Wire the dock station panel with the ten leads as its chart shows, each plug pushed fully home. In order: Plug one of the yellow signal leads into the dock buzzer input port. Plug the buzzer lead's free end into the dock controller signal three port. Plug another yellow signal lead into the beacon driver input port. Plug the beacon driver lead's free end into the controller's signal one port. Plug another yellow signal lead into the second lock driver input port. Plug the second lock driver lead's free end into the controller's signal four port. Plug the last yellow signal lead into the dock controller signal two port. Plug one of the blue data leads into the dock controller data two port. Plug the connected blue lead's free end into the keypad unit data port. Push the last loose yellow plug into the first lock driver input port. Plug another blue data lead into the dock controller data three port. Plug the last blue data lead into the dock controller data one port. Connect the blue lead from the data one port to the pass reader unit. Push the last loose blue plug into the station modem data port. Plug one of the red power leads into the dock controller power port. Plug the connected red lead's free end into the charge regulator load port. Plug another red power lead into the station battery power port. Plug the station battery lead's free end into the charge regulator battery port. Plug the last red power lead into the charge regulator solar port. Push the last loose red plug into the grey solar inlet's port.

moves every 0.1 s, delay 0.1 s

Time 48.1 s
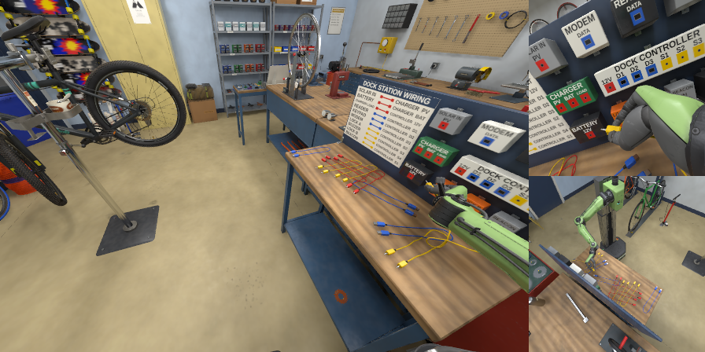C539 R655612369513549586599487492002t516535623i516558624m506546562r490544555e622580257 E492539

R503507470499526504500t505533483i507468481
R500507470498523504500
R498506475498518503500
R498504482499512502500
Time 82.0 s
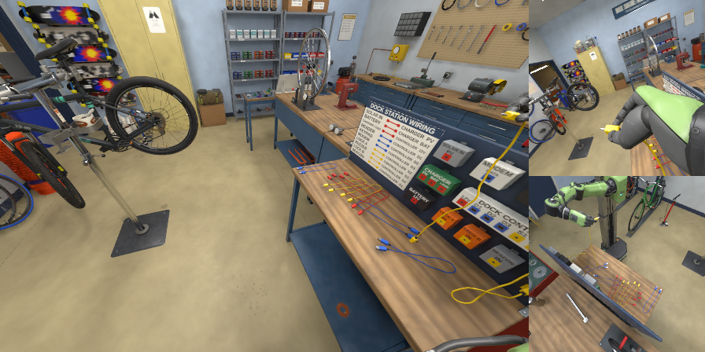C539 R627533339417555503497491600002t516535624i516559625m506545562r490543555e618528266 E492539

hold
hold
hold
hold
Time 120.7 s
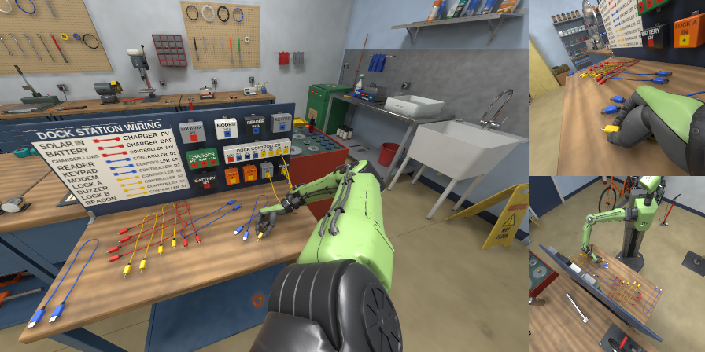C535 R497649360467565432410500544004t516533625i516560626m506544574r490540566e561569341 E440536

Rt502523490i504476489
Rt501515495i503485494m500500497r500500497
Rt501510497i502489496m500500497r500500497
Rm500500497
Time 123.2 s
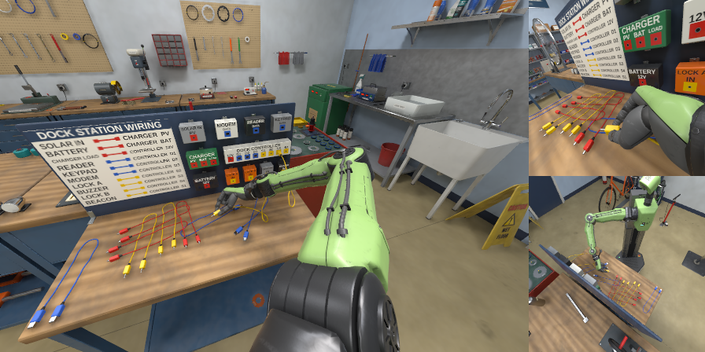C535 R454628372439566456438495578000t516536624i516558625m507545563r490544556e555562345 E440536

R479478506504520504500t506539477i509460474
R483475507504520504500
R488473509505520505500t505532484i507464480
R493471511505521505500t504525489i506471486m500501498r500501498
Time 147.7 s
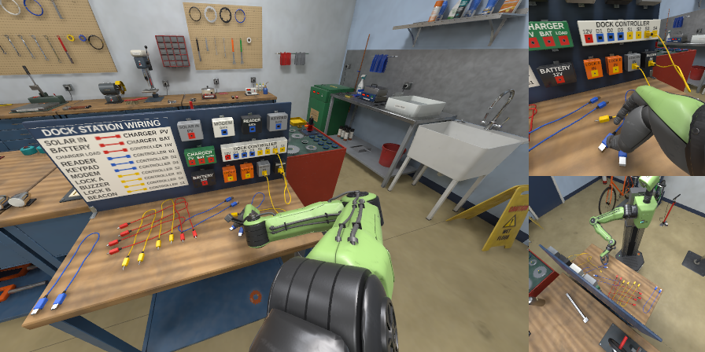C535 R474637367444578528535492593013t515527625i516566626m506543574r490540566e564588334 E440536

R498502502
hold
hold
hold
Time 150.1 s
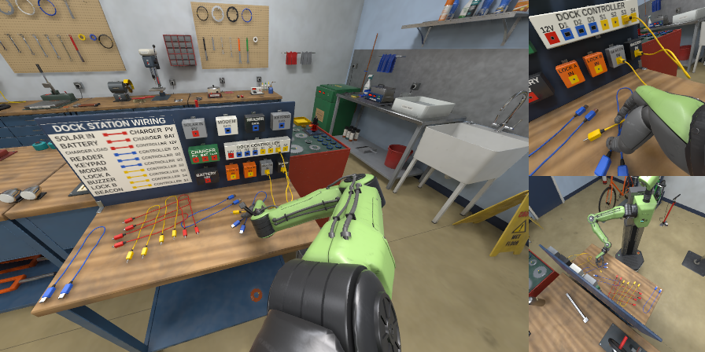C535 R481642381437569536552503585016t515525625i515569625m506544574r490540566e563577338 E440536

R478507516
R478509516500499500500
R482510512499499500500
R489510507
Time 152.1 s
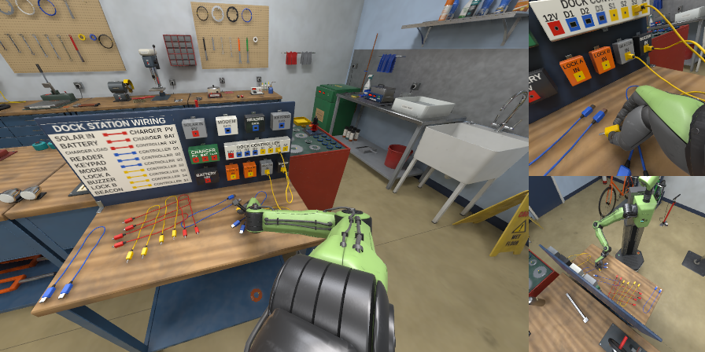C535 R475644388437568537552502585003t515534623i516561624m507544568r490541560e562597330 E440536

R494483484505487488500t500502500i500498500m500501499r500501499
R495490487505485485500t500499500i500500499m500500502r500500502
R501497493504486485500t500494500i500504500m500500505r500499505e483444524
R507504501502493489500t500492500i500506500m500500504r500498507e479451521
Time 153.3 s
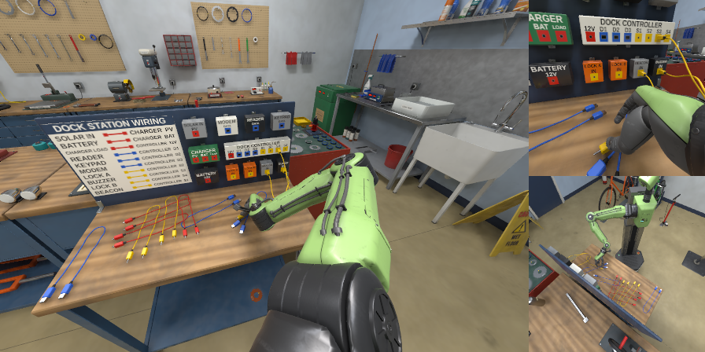C535 R479640384448580530530484594016t515525624i515568625m506544573r490540566e557565343 E440536

R507490495504507499500e505507497
R510491498504508500500e508513495
R507495500502506500500
hold
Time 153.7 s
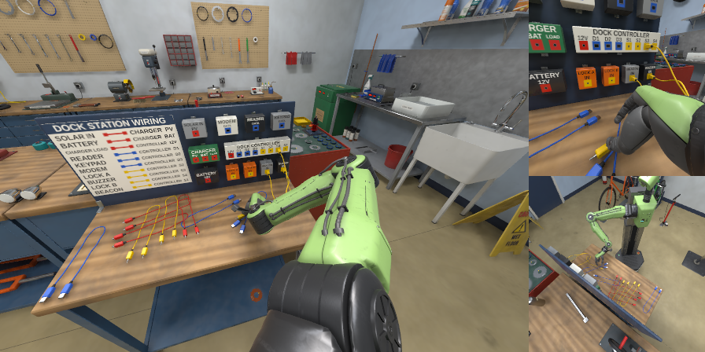C535 R482636383452579539539479590016t515525624i515569625m506544574r490540566e558567343 E440536

hold
hold
B499500501
B492500511
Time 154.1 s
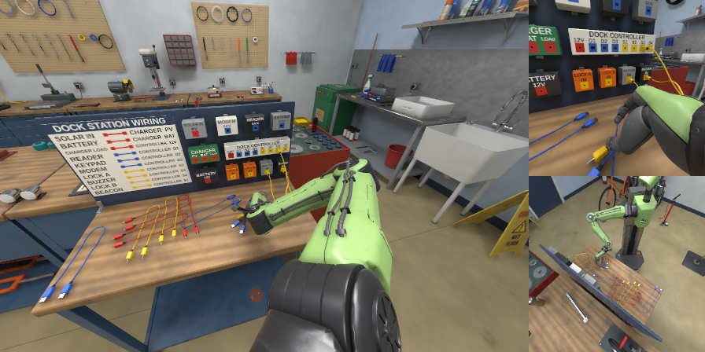C535 R482635383453578541541478589016t515525624i515569625m506544574r490540566e559569342 E440536

B479499528
R500499498 B467499540
B462499541
B466500537
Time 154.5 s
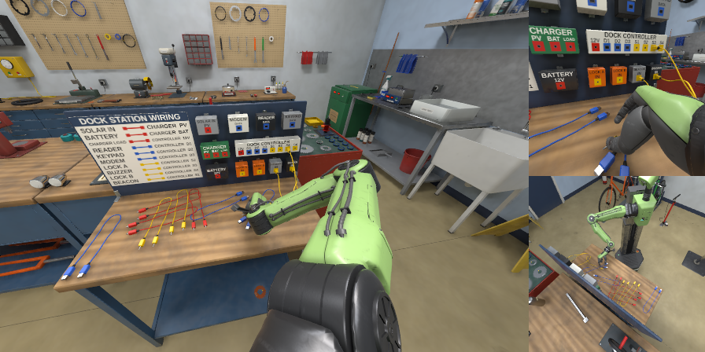C536 R483636383453579540540478589016t515525624i515569625m506544574r490540566e561570341 E440536

B476500526
B490501510
R498501502
hold
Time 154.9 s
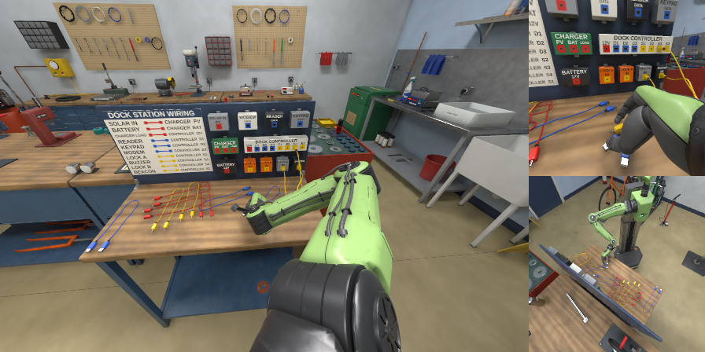C535 R482635383453578541541478589016t515525624i515569625m506544574r490540566e559570342 E440536

R500500500
hold
hold
hold
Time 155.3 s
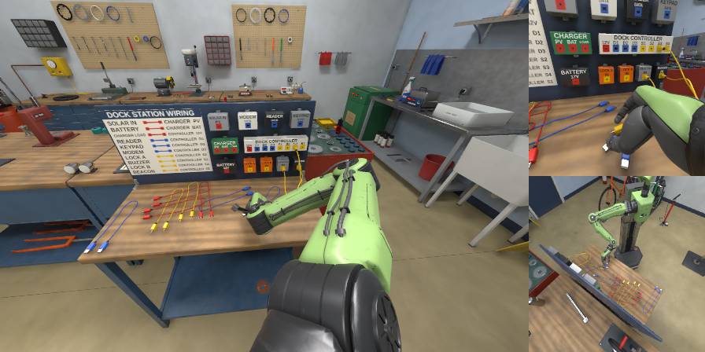C535 R482635383453578541541478589016t515525624i515569625m506544574r490540566e559569342 E440536

hold
hold
hold
R501500501500502500500 B500500500
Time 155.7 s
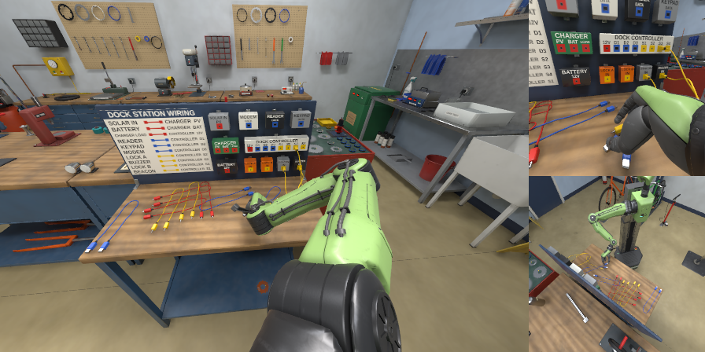C535 R482635383453578541541478589016t515525624i515569625m506544574r490540566e559569342 E440536

R503500501500505500500
R514497499501513503500
R525494498503520506500
R529499501503522509500
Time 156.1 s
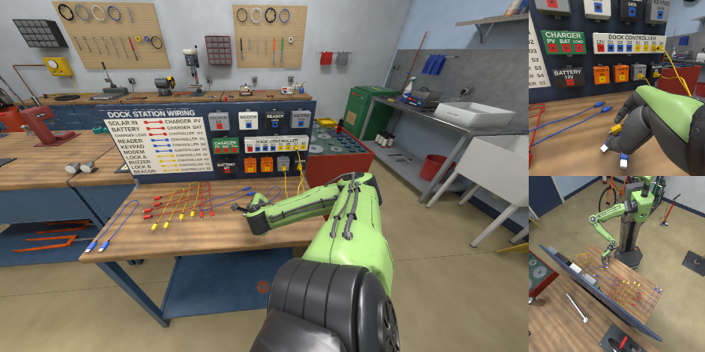C535 R485635383456577545550479584016t515525624i515569625m506544574r490540566e562577338 E440536

R526507503502518511500
R517515504499510509500
R506520504496502505500
R501515502496499502500
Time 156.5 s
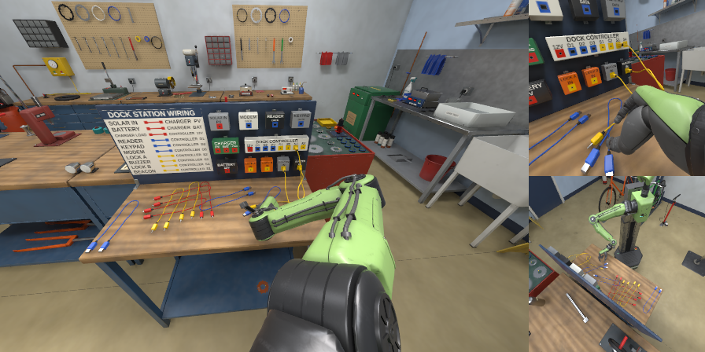C535 R496637385458571557571486569016t515525624i515569625m506544574r490540566e563578337 E440536

hold
R499500499500500500500
hold
R498499501500499500500
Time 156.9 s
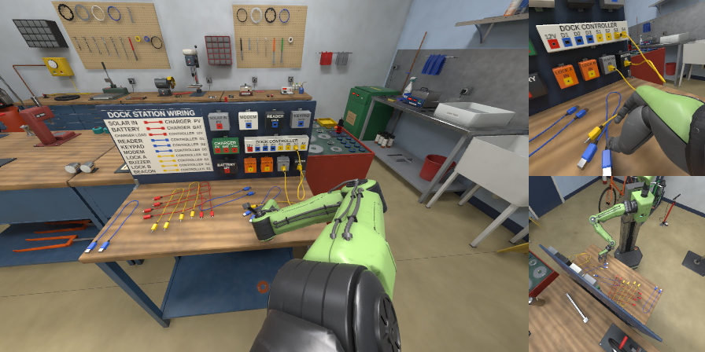C535 R496641385457572555571490570016t515525624i515569625m506544574r490540566e564580336 E440536

R491496508501495500500
R482493516501489499500
R472492523501482499500
R465492527501477499500
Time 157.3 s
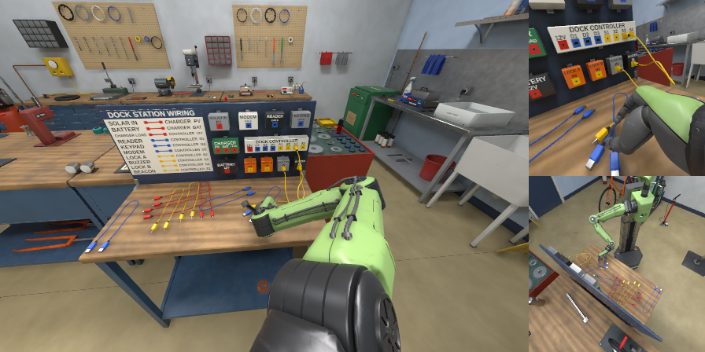C535 R492640388453571552565489575016t515525624i515569625m506544574r490540566e563578337 E440536

R467494524499476499500
R472496520499476499500
R476498516499477499500
R480499513499478499500
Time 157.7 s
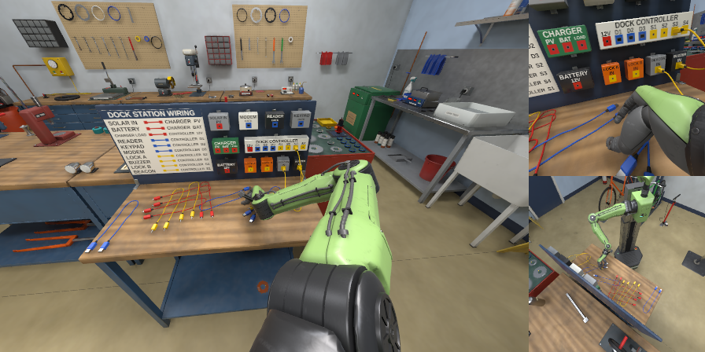C535 R477637398439573532535488593016t515525624i515569625m506544574r490540566e559569342 E440536

R485500510498478500500
R489500508498478500500
R494499505498478500500
R497498503499479501500
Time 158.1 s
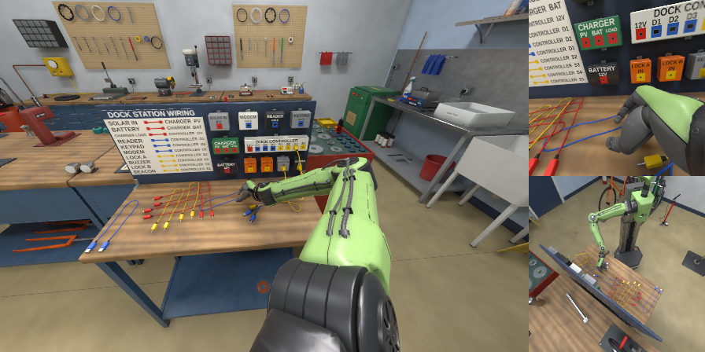C535 R470637402433574509503491600016t515525624i515569625m506544574r490540566e558568343 E440536

R502497501499480501500
R506496499498480501500
R510494499498480502500
R514492498498482503500
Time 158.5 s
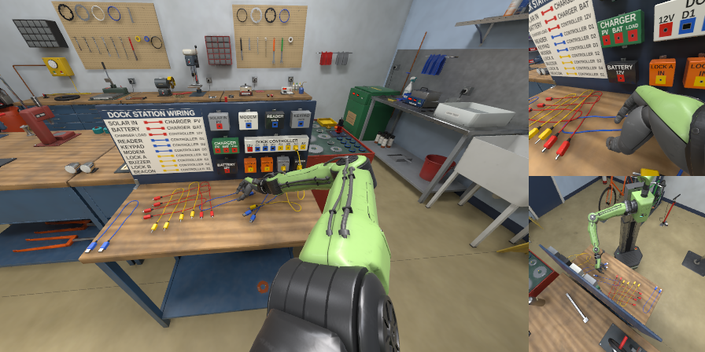C535 R471636402433573486472493596016t515525624i515569625m506544574r490540566e557567343 E440536

R520491499498483503500
R526490499497485503500
R535491503493489503500
R543494506491495503500
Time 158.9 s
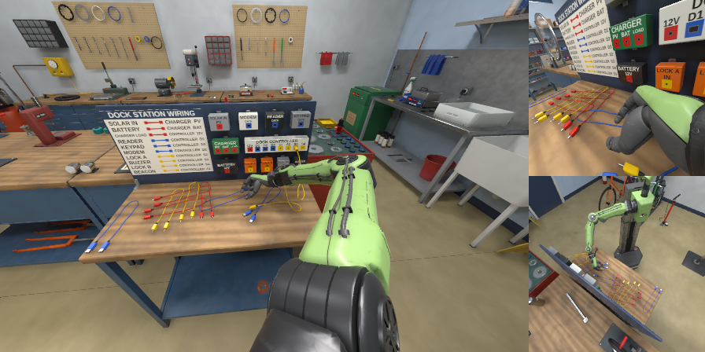C535 R480632401436569467448494585016t515525624i515569625m506544574r490540566e557567343 E440536

R548507507490503502500
R545520506491510500500
R527525502496510498500
R509524498500507498500
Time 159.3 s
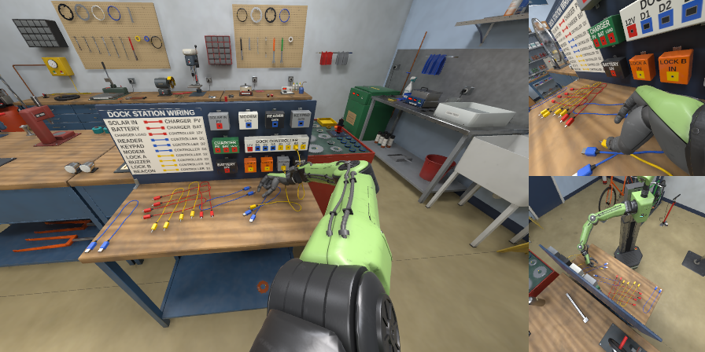C535 R499634404433562459451504587016t515525624i515569625m506544574r490540566e559571341 E440536

R500515497501504498500
hold
hold
hold
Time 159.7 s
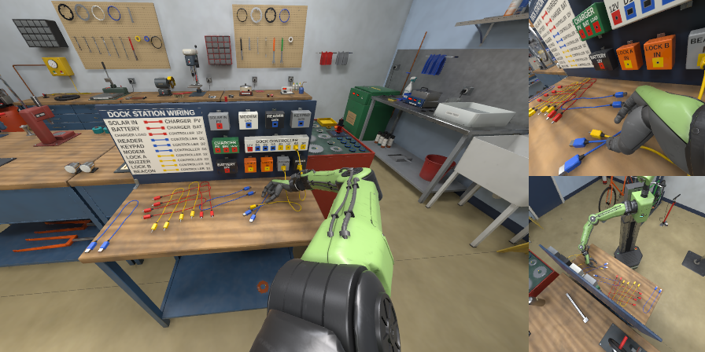C535 R501641404432564464457505590016t515525624i515569625m506544574r490540566e561574340 E440536

R489502496
R478504492501501500500
R473507490502502499500
R474510490502503499500
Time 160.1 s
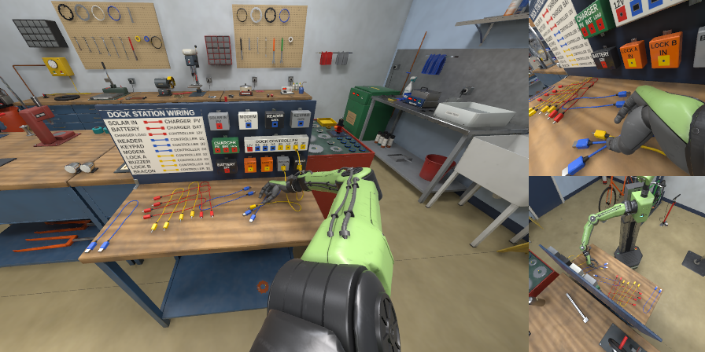C535 R497642402432564464457505590016t515525624i515569625m506544574r490540566e561574340 E440536

R481511492502504499500
R489511495503505498500
R495509497503504499500
R498507498502502500500
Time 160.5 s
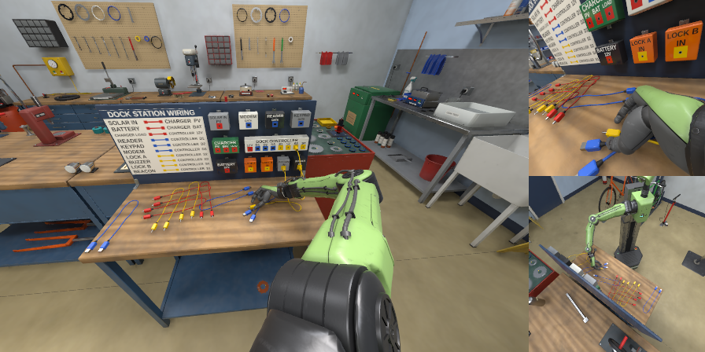C535 R488647399432567471463503593016t515525624i515569625m506544574r490540566e562575339 E440536

R500504500501501500500
hold
hold
hold
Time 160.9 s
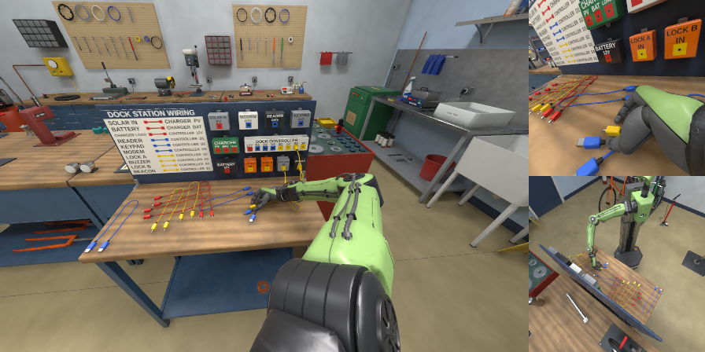C535 R488649399431567473465501594016t516525624i515569625m506544574r490540566e562577338 E440536

Rt499500500
hold
hold
hold
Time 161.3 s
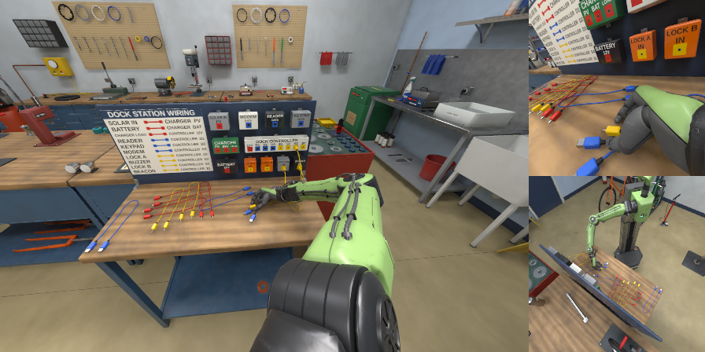C535 R488649399431567473465501594016t516525624i515569625m506544574r490540566e562577338 E440536

Rt499504500i500497500
hold
Rt499504500i499497500
Rt499504500i499497500
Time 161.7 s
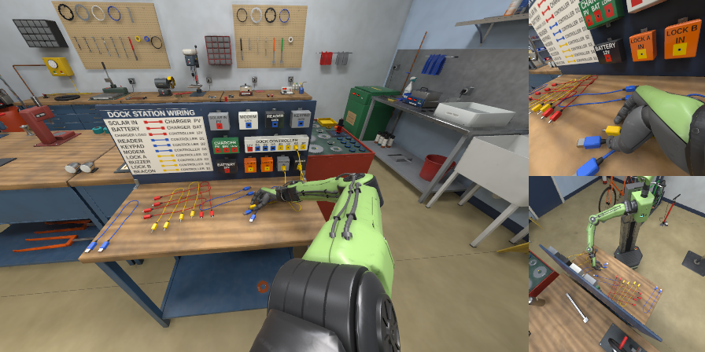C535 R488649399431567473465501594013t516528624i516567625m506544574r490540566e562577338 E440536

Rt500504500i500496500
Rt499504500i500496500
Rt499504500i500496500
Rt499504500i500496500
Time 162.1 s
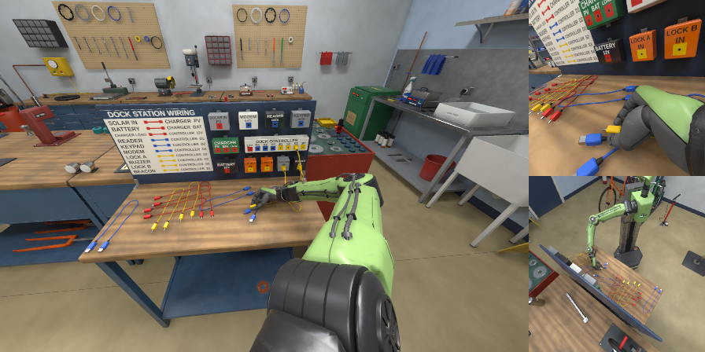C535 R488649399431567473465501594007t516532624i515563625m506544574r490540566e562577338 E440536

Rt499504500i500496500
Rt499505500i500501500
Rt500508498i501493498
Rt501518493i503481493m500500497r500500497
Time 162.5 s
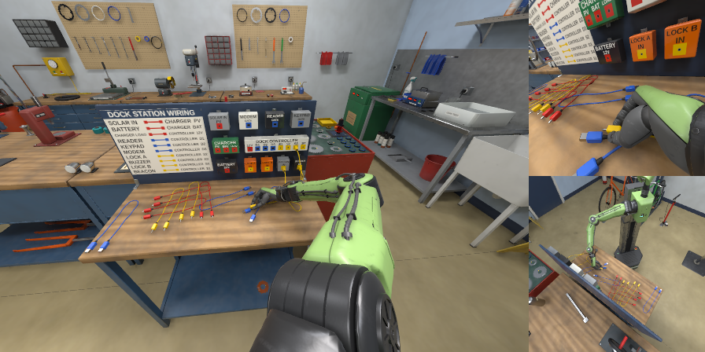C535 R488649399431567473465501594003t515534625i515561626m506544574r490540566e562577338 E440536

Rt503527488i505472488
Rt503528487i506472487m500500497r500500497
Rm500500497r500500497
Rm500500497
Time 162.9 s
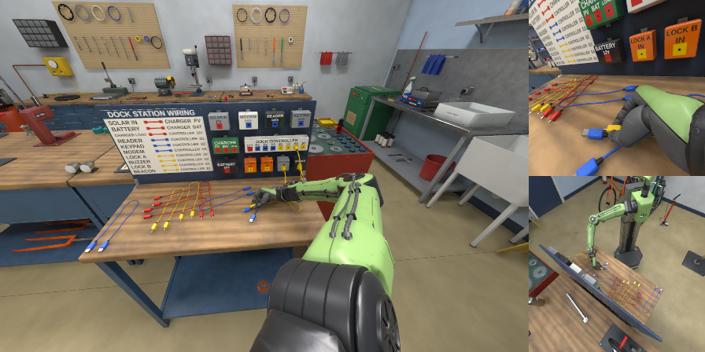C535 R488649399431567473465501594000t516536624i516559625m506544571r490540563e562577338 E440536

Rm500500497r500500497
Rm500500497r500500497
hold
R499497500m500500497r500501497
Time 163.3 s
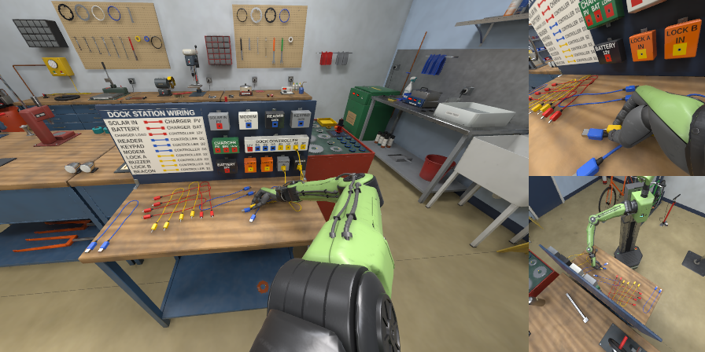C535 R488649399431567473465501594000t516537624i516559625m506544567r490540559e562577338 E440536

R499488502498497502500
R497475505497493503500m500500497
R493460509496491504500r500501499
R487450513497492505500
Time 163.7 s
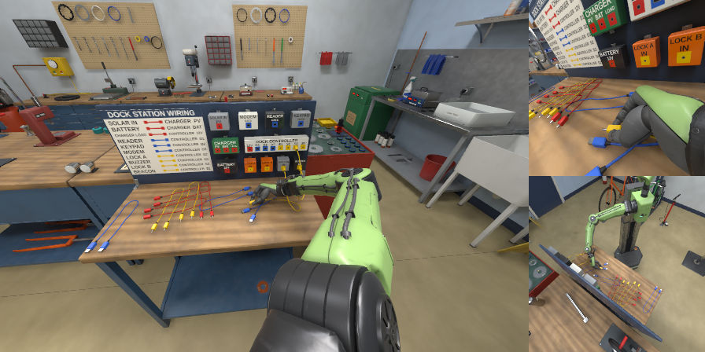C535 R487641400431564467458503591000t516537624i516559625m506544564r490541556e561574340 E440536

R479452519502499505500
R474462524507507504500
R475476525508514503500
R480487524506519503500
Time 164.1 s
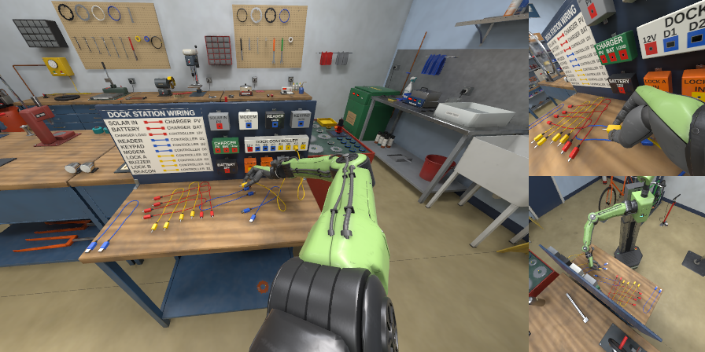C535 R478623409426561471461496592000t516537624i516559625m506544563r490542556e556566344 E440536

R486494521505522503500
R491498518504523502500
R495500514503523502500
R498500511502522502500
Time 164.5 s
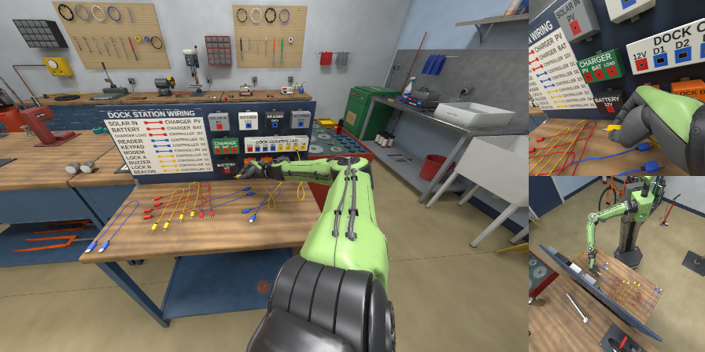C535 R472620419420560501493489599000t516537624i516559625m506544563r490542556e556568343 E440536

R502500508501522502500
R506499506501523502500
R509498504501523502500
R512496502502523502500
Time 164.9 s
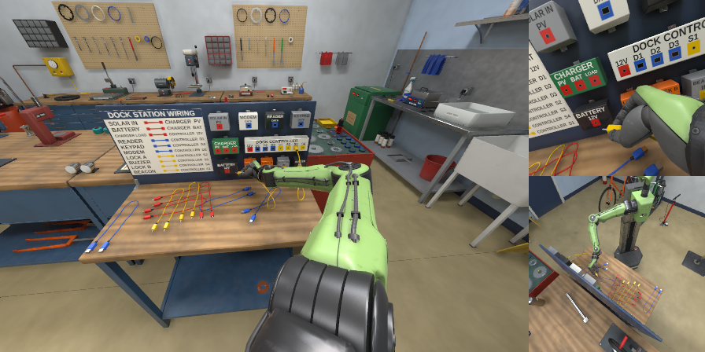C535 R474620424423557529526487596000t516537624i516559625m506544563r490542556e557572342 E440536

R516492502503524502500
R521489503503524501500
R525485503504525501500
R528482503504526501500
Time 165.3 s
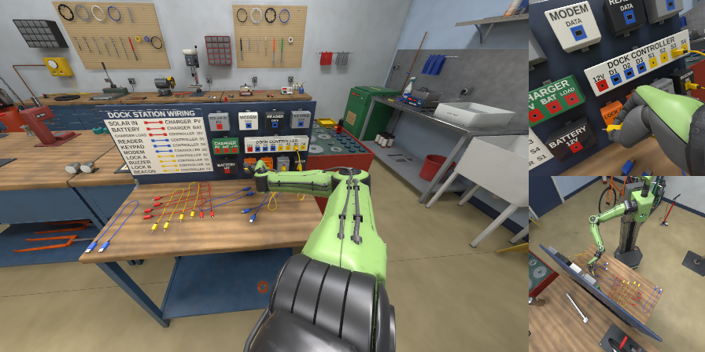C535 R482616426437553557559485579000t516537624i516559625m506544563r490542556e557575341 E440536

R530479504504526500500
R533477504503526499500
R536476505502527498500
R538475505500527498500
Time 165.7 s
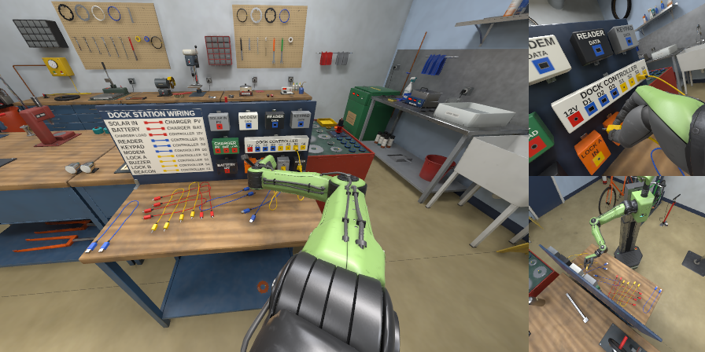C535 R496607428464550579584481550000t516537624i516559625m506544563r490542556e555580341 E440536

R538477505497527499500
R538480505493526500500
R535486508489524502500
R530493512487519505500
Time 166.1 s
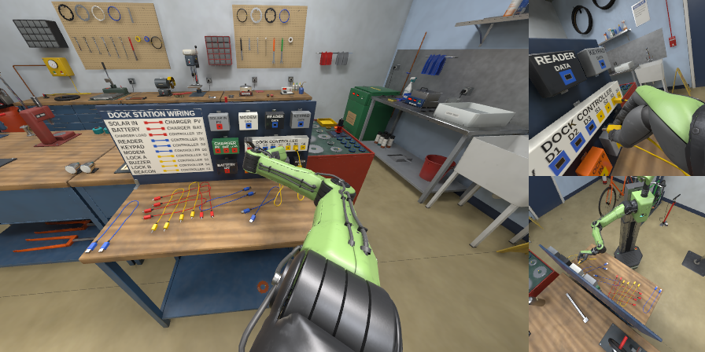C535 R513598431496557582597483516000t516537624i516559625m506544563r490542556e549585343 E440536

R518500516490510505500
R508504517495502504500
R503503511498499502500
hold
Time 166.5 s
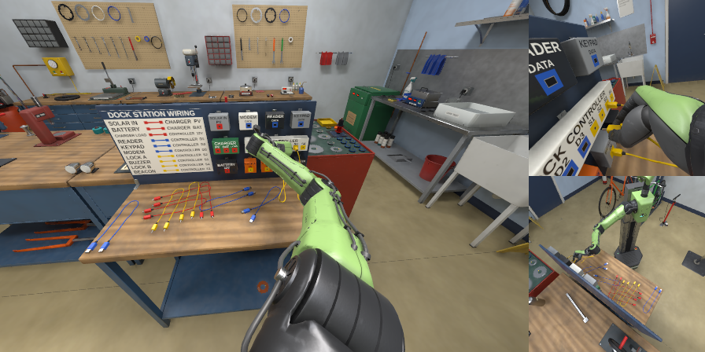C535 R520599438501567574600492505000t516537624i516559625m506544563r490542556e540587345 E440536

hold
R500499500501500500500
R500500500
hold
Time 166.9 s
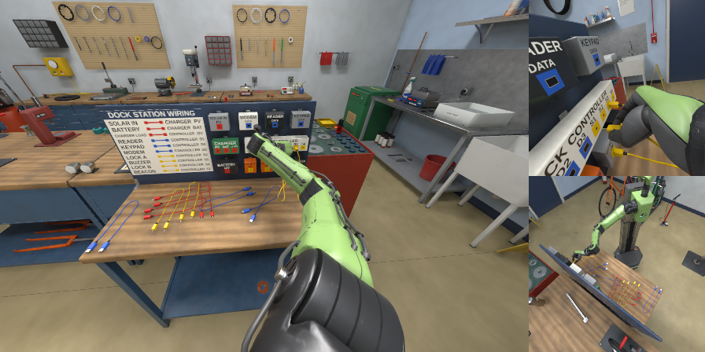C535 R520599438501567574599492506000t516537624i516559625m506544563r490542556e540587345 E440536

hold
hold
hold
hold
